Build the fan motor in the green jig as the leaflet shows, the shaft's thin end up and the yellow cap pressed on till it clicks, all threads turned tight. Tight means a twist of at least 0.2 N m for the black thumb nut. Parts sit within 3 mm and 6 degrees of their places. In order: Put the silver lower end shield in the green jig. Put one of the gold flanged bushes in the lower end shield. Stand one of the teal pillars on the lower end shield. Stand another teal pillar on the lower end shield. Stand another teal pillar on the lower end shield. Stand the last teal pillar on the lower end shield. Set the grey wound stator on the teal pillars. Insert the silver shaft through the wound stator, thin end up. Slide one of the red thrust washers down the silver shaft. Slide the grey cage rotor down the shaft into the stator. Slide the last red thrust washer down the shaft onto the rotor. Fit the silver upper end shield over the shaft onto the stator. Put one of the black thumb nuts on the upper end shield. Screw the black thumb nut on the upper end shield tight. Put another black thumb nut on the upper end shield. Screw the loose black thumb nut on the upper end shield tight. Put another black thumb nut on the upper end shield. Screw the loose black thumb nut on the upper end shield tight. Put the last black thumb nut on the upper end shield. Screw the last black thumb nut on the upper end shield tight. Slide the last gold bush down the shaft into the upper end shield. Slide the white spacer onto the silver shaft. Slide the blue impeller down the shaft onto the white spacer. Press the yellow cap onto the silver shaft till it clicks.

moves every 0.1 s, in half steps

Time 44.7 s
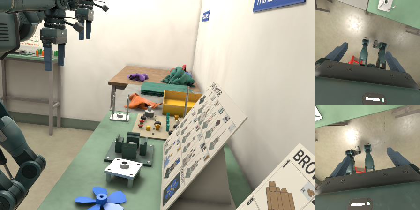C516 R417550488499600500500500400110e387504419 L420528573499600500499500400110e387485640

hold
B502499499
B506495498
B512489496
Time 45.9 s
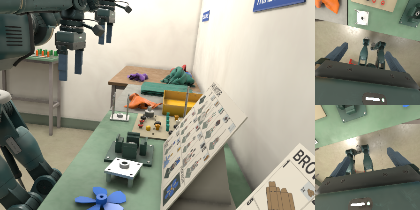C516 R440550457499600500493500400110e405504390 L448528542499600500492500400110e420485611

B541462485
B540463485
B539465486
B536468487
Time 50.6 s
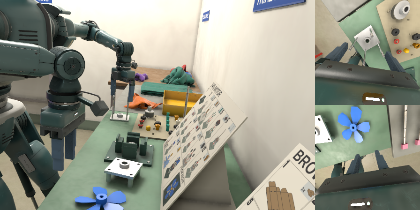C516 R457584388500600501486501401043e398519341 L468589554499600500573500431110e416520607

L500540500
L498526500
L500512500
hold
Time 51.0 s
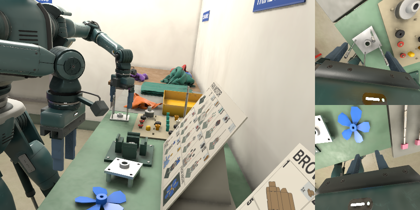C516 R457584388500600501486501401043e398519341 L468595554500600500573500431110e417520606

hold
L500500500500500500460
L500500500500500500460
L500500500500500500460
L500500500500500500460
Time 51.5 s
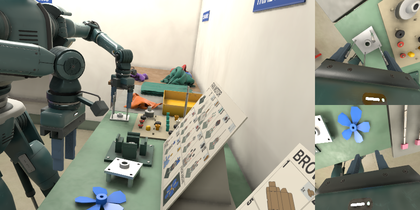C516 R457584388500600501486501401043e398519341 L468595554500600500573500431096e417520606

L500500500500500500490
L500500500500500500490
L500500500500500500490
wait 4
L500480498
L501462492
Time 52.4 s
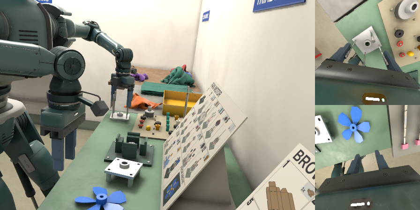C516 R457584388500600501486501401043e398519341 L468593554500600500573500431096e417520606

L507448469500502500500
L513444443
L520448418500504500500
L522456404e600462458
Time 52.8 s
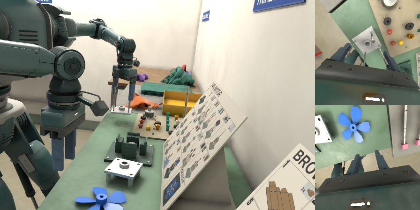C516 R457584388500600501486501401043e398519341 L471582540499600500571501430096e427516604

L523462396e606456447
L526466395500502500500e604456436
L524472392498504500500
L524474392
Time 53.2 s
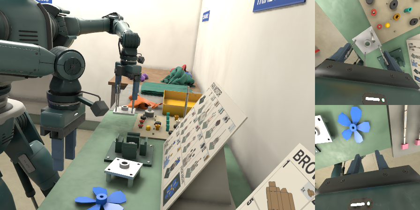C516 R457584388500600501486501401043e398519341 L476576518499600500570501429096e449508590

L524476392500502500500
L526478393500504500500
L524480390e565478401
L524482392e555480400
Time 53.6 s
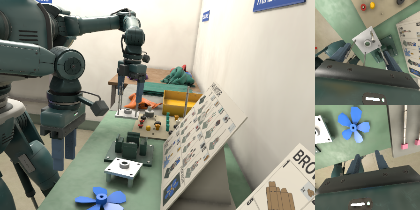C516 R457584388500600501486501401043e398519341 L480572498499600500569501427096e466503570

R500502500 L524484392498504498500e545484398
Re504494499 L524488392
R500500500 L523492398
L521496410500502500500
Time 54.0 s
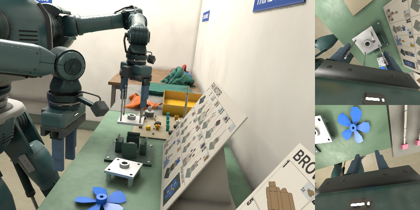C516 R457584388500600501486501401043e398518341 L486570473499600500567501426096e474501549

L515506434
L511512457
L505518481
L503522494
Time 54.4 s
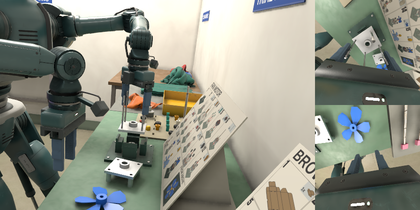C516 R457584388500600501486501401043e398518341 L488573465499600500567501426096e477503538

L500516500
hold
L500498502500502500500
hold
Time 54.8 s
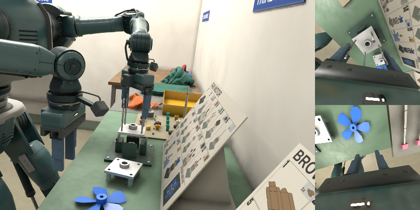C516 R457584388500600501486501401043e398518341 L488574465499600500566501425096e477504538

hold
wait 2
L502514500
L502530500
L502534502500498500500
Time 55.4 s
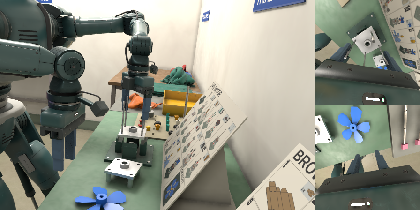C516 R457584388500600501486501401043e398518341 L488577465499600500566501425096e477506537

L500528500
L500524500
L500520500
L500510500
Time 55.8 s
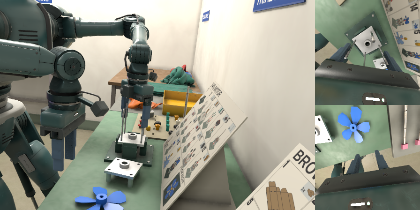C516 R457584388500600501486501401043e398518341 L488583465499600500567501426096e478509537

hold
hold
L500498500
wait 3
L500500500500500500514
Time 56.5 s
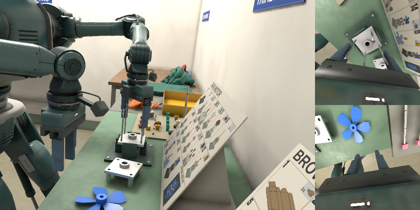C516 R457584388500600501486501401043e398518341 L488583465499600500567501426096e478509537

hold
hold
hold
L500494500
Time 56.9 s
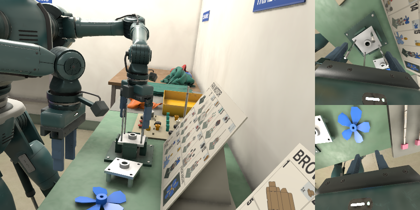C516 R457584388500600501486501401043e398518341 L488583465499600500567501426110e478509537

L500478500
L500458500
L500444502
L500444502
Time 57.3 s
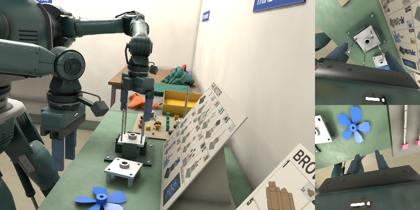C516 R457584388500600501486501401043e398518341 L488575465499600500567500426110e477505538

L501456506
L507474517500502500460
L515488543500502500460
L525502567500500500460
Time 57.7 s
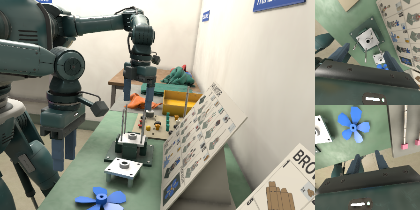C516 R457584388500600501486501401043e398518341 L490569469499600500566500425097e476502543

L533512584500500500460
L535520593500500500460
L535526595500502500460e478510571
L535530593502502500464
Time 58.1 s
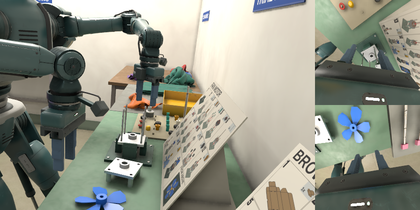C516 R457584388500600501486501401043e398518341 L497573488499600499566500425061e472505559

L535532593
L533538593
L534540591
L533546584500502500500
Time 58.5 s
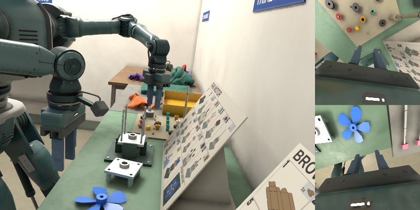C516 R457584388500600501486501401043e398518341 L504580508499600500566500425034e466509571

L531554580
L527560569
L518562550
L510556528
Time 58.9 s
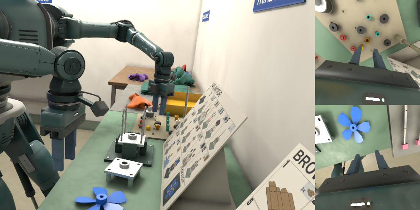C516 R457584388500600501486501401043e398518341 L510592522499600499565500424034e463515577

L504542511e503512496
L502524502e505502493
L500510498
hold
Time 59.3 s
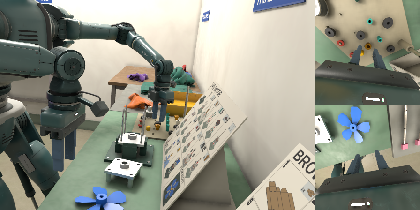C516 R457584388500600501486501401043e398518341 L510599524499600500565500424034e463517576

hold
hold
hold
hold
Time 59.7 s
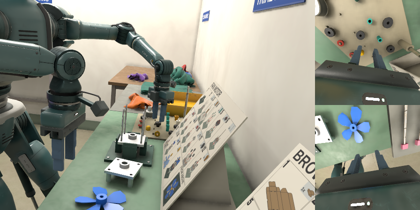C516 R457584388500600501486501401043e398518341 L510599524499600500565500424034e463517576

hold
hold
L502500488505488495500
L504498476510474489500
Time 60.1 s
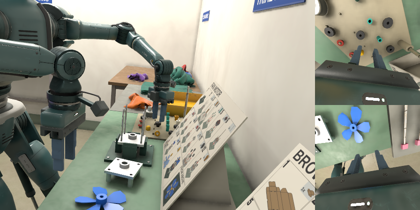C516 R457584388500600501486501401043e398518341 L510599523501600501568500426034e464517576

L503498472514468488500
L503498472514466488500
L501496472516466488500
L501496472516466488500
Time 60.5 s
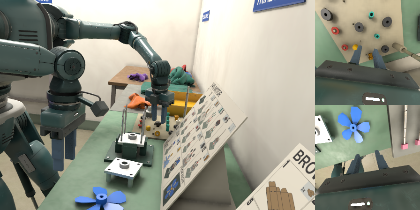C516 R457584388500600501486501401043e398518341 L511598518507599511582501442034e468515568

L500496474516468490500
L500496474517468493500
L500496474517466493500
L498496473517466493500
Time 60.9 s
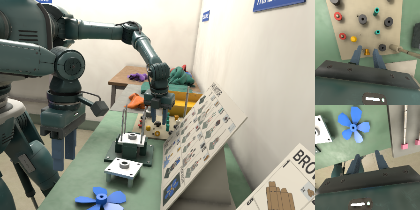C516 R457584388500600501486501401043e398518341 L511597511509596527594501467034e474515557

L498498473519466495500
L496502473519468497500
L497510481514474498500
L498514489511482498500
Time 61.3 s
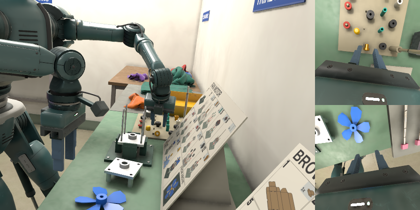C516 R457584388500600501486501401043e398518341 L510598506504591541599501489034e477517545

L499510496
hold
L500500500500500500500
hold
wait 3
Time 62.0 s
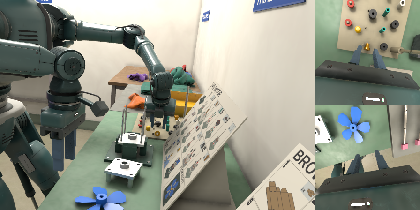C516 R457584388500600501486501401043e398518341 L510599505502590543600501493034e477518542

L502514502
L501528504
L500534502
L500532500
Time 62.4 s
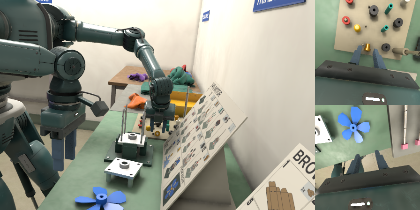C516 R457584388500600501486501401043e398518341 L510605506502590543600501493034e477521542

L500526500
L500520500
L500512500
L500504500
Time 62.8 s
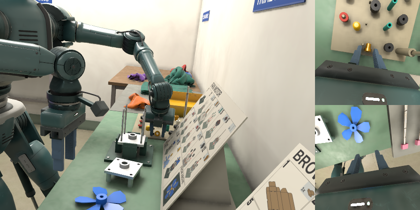C516 R457584388500600501486501401043e398518341 L510608506502590543600501493034e477523541

hold
L500500500500500500466
hold
hold
hold
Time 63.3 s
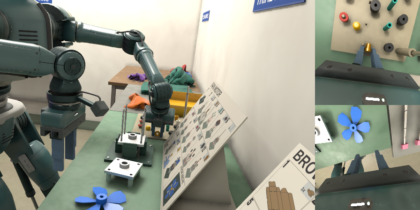C516 R457584388500600501486501401043e398518341 L510608506502590543600501493021e477524541

hold
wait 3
L500480500
L500460498496500501500
L497458493482502501500
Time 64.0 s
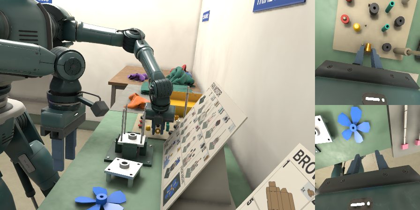C516 R457584388500600501486501401043e398518341 L510604505502591542600501493021e477521542

L491472490469502503500
L486480488459502503500
L481484483457504505500e480490574
L477488482457504505500
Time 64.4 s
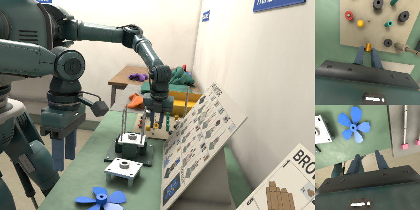C516 R457584388500600501486501401043e398518341 L507599503501599517600501490021e474518556

L475492480457504505500
L473496481457504505500
L471498481457504505500
L471500481457504505500
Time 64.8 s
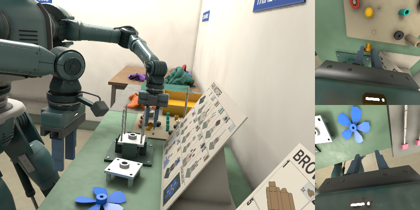C516 R457584388500600501486501401043e398518341 L502598499498599485599501487021e468521570

L473502481457504505500
L473504481456504507500
L473506481456504507500
L474510484456504507500
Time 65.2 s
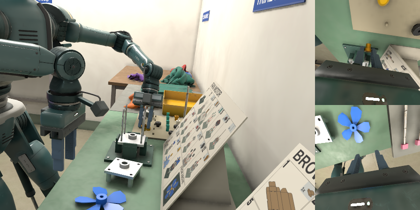C516 R457584388500600501486501401043e398518341 L496598494492589454599500484021e460528580

L476512486456504507500
L482514487456504507500
L488516488461504506500
L493520493471502505500
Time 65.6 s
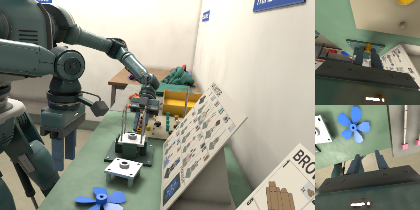C516 R457584388500600501486501401043e398518341 L492601492487570429598500482021e453537584

L496520497483502503500
L498514498
hold
hold
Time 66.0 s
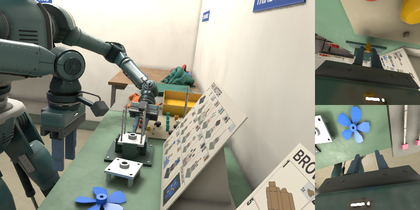C516 R457584388500600501486501401043e398518341 L492604491486564424598500481021e452540584

hold
hold
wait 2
L500508502
L500514502
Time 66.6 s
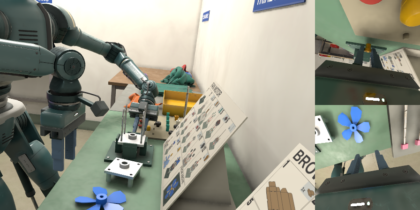C516 R457584388500600501486501401043e398518341 L491605491486564425598500481021e452541584

L500516500500498500500
L500512500
hold
hold
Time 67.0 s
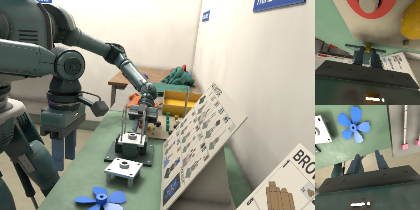C516 R457584388500600501486501401043e398518341 L491607491486564424598500482021e452542584

hold
L500500500500500500513
hold
hold
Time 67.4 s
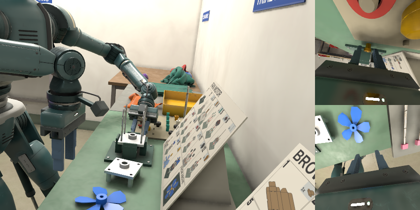C516 R457584388500600501486501401043e398518341 L491607491486564424598500482034e452542584

hold
L500488500
L500470500500502500500
L498464502507514497500
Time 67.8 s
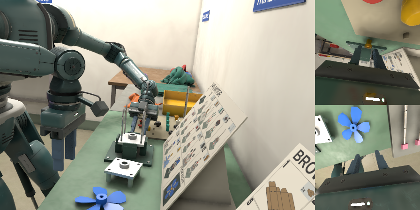C516 R457584388500600501486501401043e398518341 L491603491485565425598500480034e452541584

L495478503519534495500e532472479
L493490505526546492500e547472461
L495494505528552488500
L495494507527552486500
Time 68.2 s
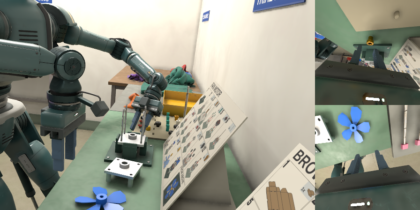C516 R457584388500600501486501401043e398518341 L490601492468578446586499449034e460535578

L495494505525552484500
L497494506523552482500
L499496504522552479500
L501494504518552477500
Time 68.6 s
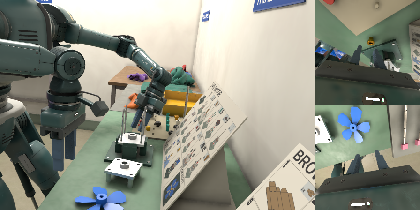C516 R457584388500600501486501401043e398518341 L490600494465590473560499420034e467531569

L500494502516552476500
L502494500514550474500
L504494499511552473500
L504494499509552473500e511474484
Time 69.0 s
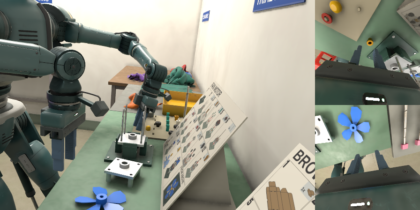C516 R457584388500600501486501401043e398518341 L490598494477597493525499403034e470527564

L505492497507552473500
L505492495503550470500
L505496493501550472500
L505504495500538478500
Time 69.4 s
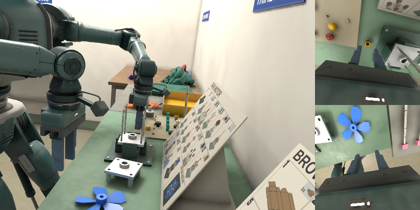C516 R457584388500600501486501401043e398518341 L491597493497600500488500401034e471523562

L503516496500520490500
L500518500
hold
hold
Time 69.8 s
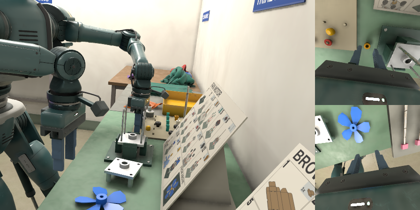C516 R457584388500600501486501401043e398518341 L491600493499600500483500401034e471524562

hold
L500500500
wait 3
L500520502
L500538502498500500500
L500540502
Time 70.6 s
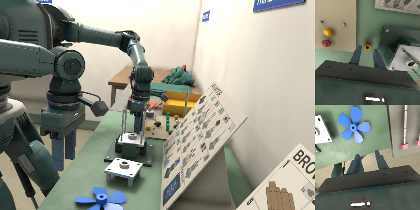C516 R457584388500600501486501401043e398518341 L491604493499600500484499401034e471526562

L500530500
L500516500
L500506500
hold
L500500500500500500466
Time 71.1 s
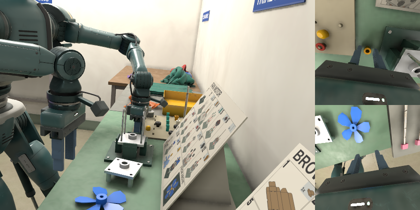C516 R457584388500600501486501401043e398518341 L491608493500600499484499401034e471528562

hold
hold
hold
hold
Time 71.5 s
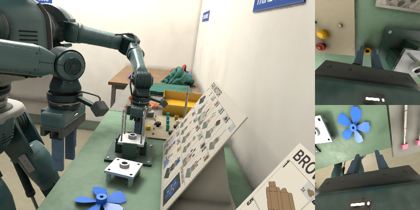C516 R457584388500600501486501401043e398518341 L491608493499600499484499401021e471528562

hold
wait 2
L500478500
L500452498500498500500
L499426492500496500500
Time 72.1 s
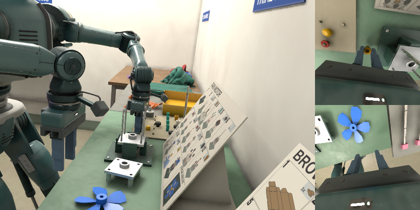C516 R457584388500600501486501401043e398518341 L491601493500600499485499401021e471525562

L499408484500494500500
L496400473502494500500
L495400459502492500500e513450468
L493410442500492500500e515450456
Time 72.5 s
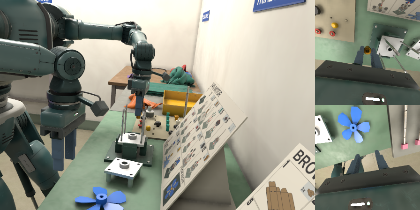C516 R457584388500600501486501401043e398518341 L491580486500600500490500401021e473516560

L493422430500494500500
L491440421500494502500
L491454421500494502500
L492478436500496500500
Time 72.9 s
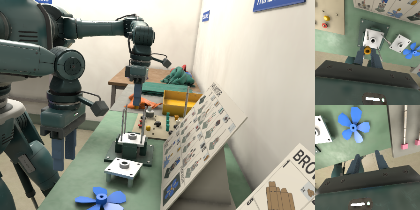C516 R457584388500600501486501401043e398519341 L489569470499600500494500400021e476509546

L496498451
L498522473500498500500
L499542492
L500556500
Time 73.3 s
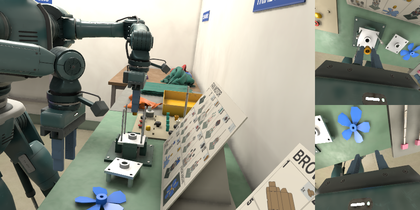C516 R457584388500600501486501401043e398519341 L488573465499600500495500400021e478511539

L500560500
L500550500
L500534502
L500516502
